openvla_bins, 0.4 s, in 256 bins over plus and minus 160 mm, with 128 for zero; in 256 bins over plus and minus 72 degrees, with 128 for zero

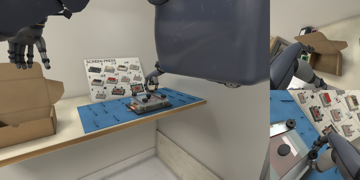R 102 3 830, 3 96 27, -79 -14 59, 34, tips 15 22 124, 24 71 125, 6 71 125, -10 40 66, -21 40 59. L -341 -85 465, 3 96 27, 90 10 -43, 96, tips 15 12 123, 21 -106 124, 4 -106 125, -13 -107 122, -28 -104 102. Camera 301, -3 -96 -27

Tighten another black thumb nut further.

129 128 128 128 128 128 19 129 142 124 127 118 126 128 120 126 128 128 127 128 128 128 128 128 128 128 128 128 255 128 128 128 128 128 128 128 128 128 128 128 128 128 128 128
